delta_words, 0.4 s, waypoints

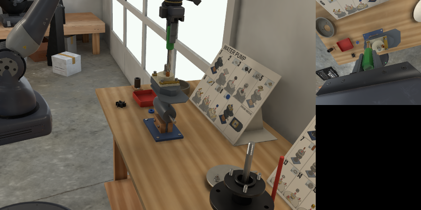R 62 347 1284, -1 100 0, 32 0 -95, 25. Base. Camera 700, 2 43 90, 100 -4 0

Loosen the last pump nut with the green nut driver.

R right 0 tipnear 1 cw 53 close 25 B500500500
